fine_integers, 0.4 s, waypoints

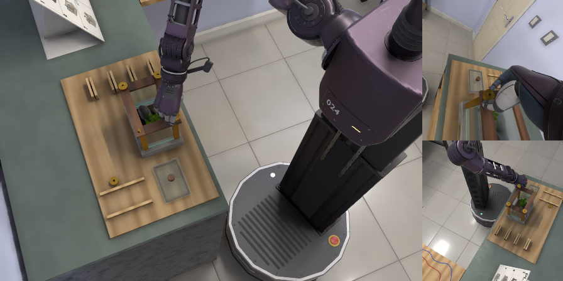R 303 -332 1039, 0 0 -100, 81 58 0, 15, tips 12 20 105, 13 56 106, 6 38 59, -8 34 53, -18 34 48. Base. Camera 592 127 2066, -28 -31 -91, -77 64 2
30262,-33195,103873,-14326,-27927,-19,1482,1194,1953,10506,1256,5616,10563,576,3773,5861,-780,3384,5339,-1798,3361,4778,0,0,0

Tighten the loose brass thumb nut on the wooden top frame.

30264,-33201,103892,-14338,-27926,-12,1065,-188,2382,10508,2711,5319,10567,574,3770,5782,-781,3384,5256,-1764,3363,4683,-16,9,0
